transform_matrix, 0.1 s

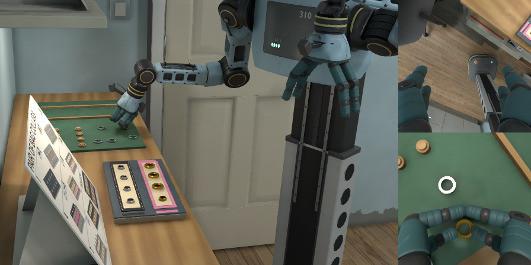R 254 -576 876, 21 -36 -91, -88 -48 -1, 0, tips 19 -5 109, 19 7 109, -19 17 109, -19 -17 109. L 431 289 1209, 0 0 -100, 0 -100 0, 112, tips 19 66 131, 19 -66 131, -19 -66 131, -19 66 131. Base. Camera 1326 813 1494, -68 -65 -34, -70 71 5
right matrix: 0.428 -0.879 0.209 0.254 -0.800 -0.476 -0.364 -0.576 0.420 -0.012 -0.907 0.876; gripper: 0.000; thumb: 0.019 -0.005 0.109; index: 0.019 0.007 0.109; middle: -0.019 0.017 0.109; ring: -0.019 -0.017 0.109
left matrix: 1.000 0.001 -0.002 0.431 0.001 -1.000 -0.001 0.289 -0.002 0.001 -1.000 1.209; gripper: 0.112; thumb: 0.019 0.066 0.131; index: 0.019 -0.066 0.131; middle: -0.019 -0.066 0.131; ring: -0.019 0.066 0.131
base: 0.000 0.000 0.000

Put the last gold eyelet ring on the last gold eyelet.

right matrix: 0.445 -0.869 0.217 0.258 -0.787 -0.495 -0.367 -0.569 0.426 -0.007 -0.905 0.893; thumb: 0.019 -0.003 0.108; index: 0.019 0.006 0.107; middle: -0.019 0.016 0.108; ring: -0.019 -0.016 0.108
